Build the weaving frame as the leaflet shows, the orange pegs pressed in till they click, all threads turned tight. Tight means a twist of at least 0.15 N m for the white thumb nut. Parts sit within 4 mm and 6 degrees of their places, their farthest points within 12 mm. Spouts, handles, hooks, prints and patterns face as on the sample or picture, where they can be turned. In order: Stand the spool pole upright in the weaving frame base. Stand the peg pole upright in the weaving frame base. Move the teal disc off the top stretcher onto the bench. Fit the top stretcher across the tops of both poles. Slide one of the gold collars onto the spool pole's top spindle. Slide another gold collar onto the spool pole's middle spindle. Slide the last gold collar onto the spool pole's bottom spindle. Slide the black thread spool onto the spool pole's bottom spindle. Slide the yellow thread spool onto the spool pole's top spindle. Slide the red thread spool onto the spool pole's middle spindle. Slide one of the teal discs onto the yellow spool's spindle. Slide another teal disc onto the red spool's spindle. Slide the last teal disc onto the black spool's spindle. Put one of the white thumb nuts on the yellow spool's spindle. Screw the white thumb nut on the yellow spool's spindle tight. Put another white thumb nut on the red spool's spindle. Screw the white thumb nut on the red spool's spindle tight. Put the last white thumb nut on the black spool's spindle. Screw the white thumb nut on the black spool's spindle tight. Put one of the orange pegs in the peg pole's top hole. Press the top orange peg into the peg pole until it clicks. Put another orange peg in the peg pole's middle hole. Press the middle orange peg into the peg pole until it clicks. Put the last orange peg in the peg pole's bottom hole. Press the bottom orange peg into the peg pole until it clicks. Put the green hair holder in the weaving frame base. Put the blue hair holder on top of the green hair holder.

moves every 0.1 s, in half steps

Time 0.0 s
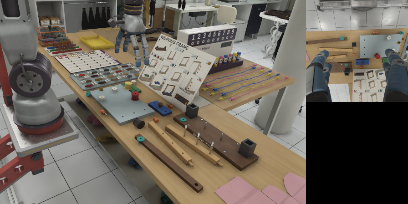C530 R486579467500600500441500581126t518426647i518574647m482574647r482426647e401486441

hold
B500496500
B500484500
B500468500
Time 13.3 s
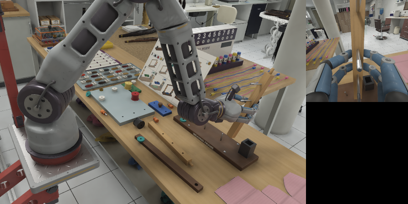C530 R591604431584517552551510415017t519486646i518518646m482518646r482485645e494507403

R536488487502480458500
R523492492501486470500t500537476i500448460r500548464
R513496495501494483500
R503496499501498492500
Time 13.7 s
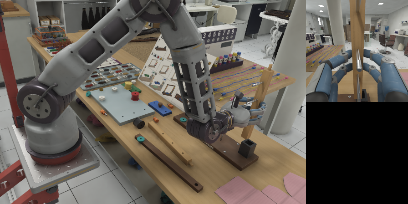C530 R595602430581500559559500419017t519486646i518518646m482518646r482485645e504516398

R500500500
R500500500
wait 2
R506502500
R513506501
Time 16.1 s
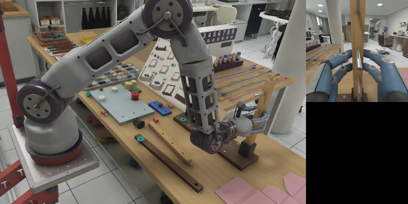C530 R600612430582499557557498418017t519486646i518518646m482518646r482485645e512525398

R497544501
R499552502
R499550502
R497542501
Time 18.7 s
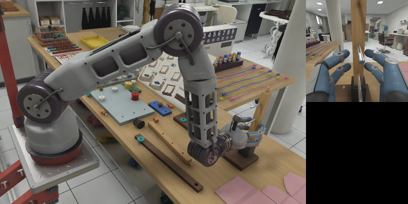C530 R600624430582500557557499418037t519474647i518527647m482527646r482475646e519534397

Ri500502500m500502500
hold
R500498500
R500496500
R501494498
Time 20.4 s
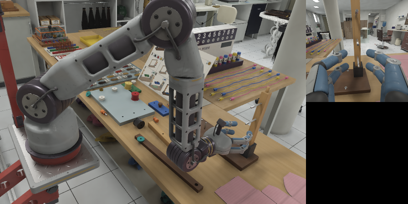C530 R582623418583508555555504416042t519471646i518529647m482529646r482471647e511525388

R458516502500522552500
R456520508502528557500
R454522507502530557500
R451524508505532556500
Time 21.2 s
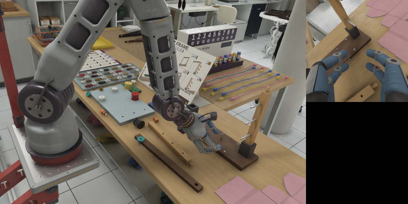C530 R560634420568570521495534406042t519471646i518529647m482529646r482471647e485501407

R437522526507542551500
R437518533509542551500
R437516537507542551500
R435516547507544551500
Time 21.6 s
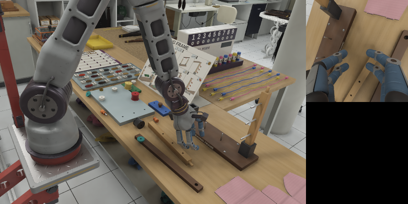C530 R546639426543590508454529416042t519471646i518529647m482529646r482471647e478497414

R433514557509546551500
R435510564507544552500
R440504568506540550500
R453500556503532540500
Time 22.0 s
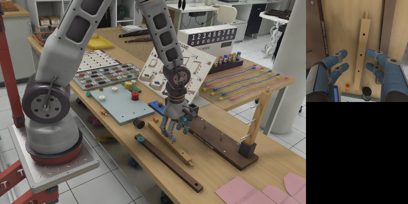C530 R531641439509600504422510438042t519471646i518529647m482529646r482471647e478498422

R473500534502520527500
R489500517501510513500
hold
hold
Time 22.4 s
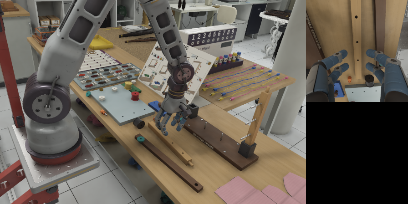C530 R527641444497600504415500447042t519471646i518529647m482529646r482471647e479499424

R501502498
hold
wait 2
R501502498
hold
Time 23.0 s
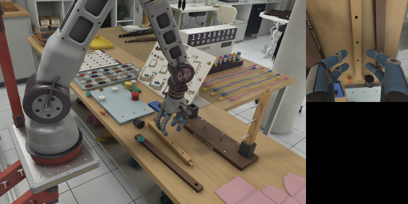C530 R527641443497600504415500447042t519471646i518529647m482529646r482471647e480499424

hold
hold
R498508499
R498518499
R499532502
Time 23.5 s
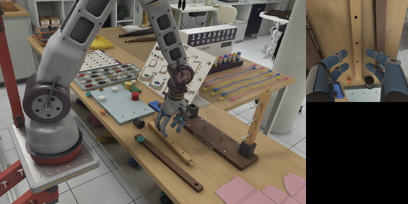C530 R527643443497600504415500447042t519471646i518529647m482529646r482471647e481500424

R499542502500498500500
R498544499
R500540500
R500534500
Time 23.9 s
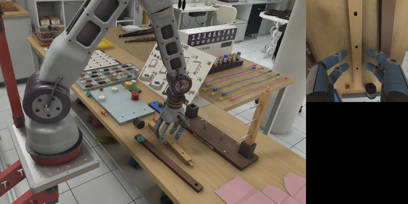C530 R527652443497600504416500446042t519471646i518529647m482529646r482471647e488505427

R500524500
R500514500
R500508500
hold
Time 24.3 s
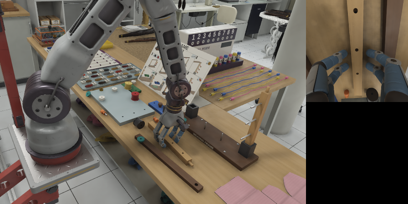C530 R527656443497600504416500446042t519471646i518529647m482529646r482471647e491507428

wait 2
Rt500502500i500496500m500497500r500503500
Rt500504500i500495500m500496500r500505500
Ri500495500m500496500r500505500
Rt500504500i500495500m500496500r500505500
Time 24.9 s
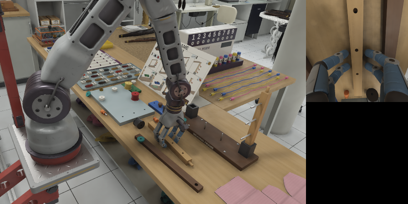C530 R527656443497600504416500446035t519474646i518525647m482526646r482475647e491507428

Rt500504500i500495500m500496500r500505500
Ri500495500m500496500r500505500
Rt500504500i500495500m500496500r500505500
Ri500495500m500496500r500505500
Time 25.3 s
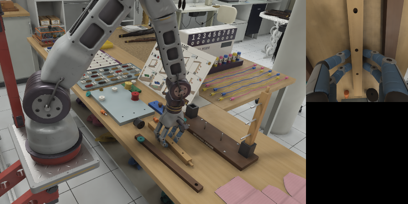C530 R527656443497600504416500446025t519479646i518520647m482521646r482481647e491507428

Rt500504501i500495500m500496500r500505500
Rt500503501i500500499m500496501r500500499
Rt500504500i500500499m500499500r500500499
Rt500514494i500477490m500480491r500523490
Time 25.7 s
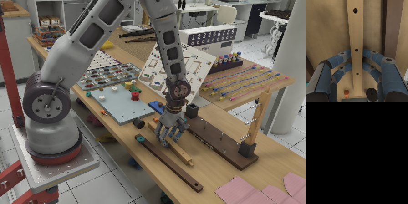C530 R527656443497600504416500446021t519482647i518519647m482519647r482481646e491507428

Rt500527485i500458476m500461477r500542476
Rt499537475i500447459m500450461r500552460
Rt500536476i500449460r500550461
Rt500535477r500549462
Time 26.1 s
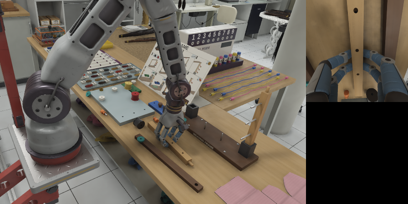C530 R527656443497600504416500446017t519485645i518517646m482518646r482485645e491507428

Rt500534478r500549463
Ri500448461
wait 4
R499498502
hold
hold
hold
R500498500
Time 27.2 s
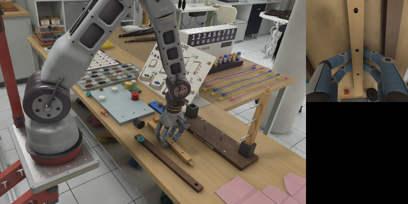C530 R527656443497600504416500446017t519485645i518517646m482518646r482485645e491507428

R500494500
R500486500
R500474500
R503452499501498498500
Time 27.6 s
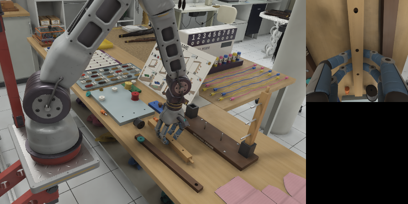C530 R527652443497600504416500446017t519485645i518517646m482518646r482485645e489505427

R504436500502496496500
R510432502503490486500
R519436506504482474500
R529444508504472463500
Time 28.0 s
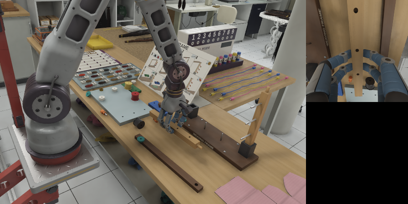C530 R530638444511599507423513438017t519485645i518517646m482518646r482485645e476497423

R539452511504466454500
R541454517501462451500
R541454521500462448500
R542454528500460448500m500450461r500548464
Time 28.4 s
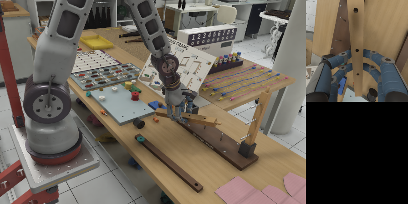C530 R540627449543589516453537420017t519485645i518517646m482518646r482485645e466493421

R541452536498458447500
R540454545498458447500
R537454547497460445500
R533456550495460444500
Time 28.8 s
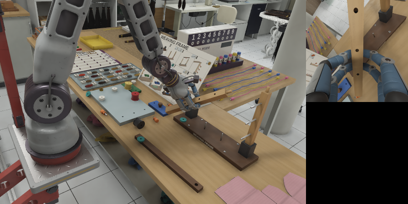C530 R549617459567567531497545411017t519485645i518517646m482518646r482485645e464492421

R530458553493462443500
R529460555491466442500
R525464556489468442500
R519468553488470441500
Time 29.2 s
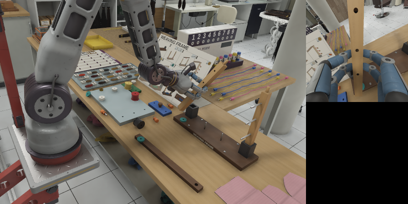C530 R555608471580538547537531412017t519485645i518517646m482518646r482485645e471495426

R516474552488472439500
R508482549489476442500
R502490542492482447500
R499494528494488463500
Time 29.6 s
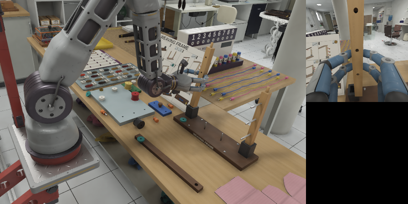C530 R557603481581510558557504418016t519485645i518517646m482518646r482485645e484504434

R499498513498494480500
R498498504499498491500
hold
hold
hold
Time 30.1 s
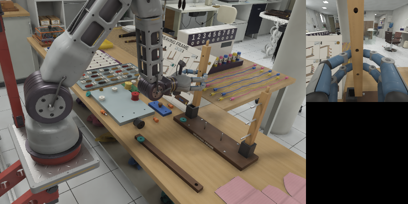C530 R556603482581506559559500419016t519485645i518517646m482518646r482485645e487507436

R500500506
R498502514503500499500
R495504524
R492506529
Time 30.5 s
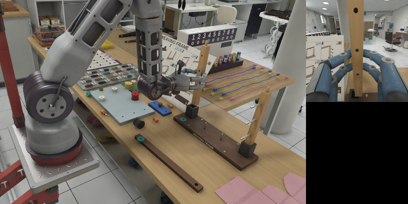C530 R556604486581505559559500419016t519485645i518517646m482518646r482485645e488508438

R492510525
R496514516
R499516508
R499516502
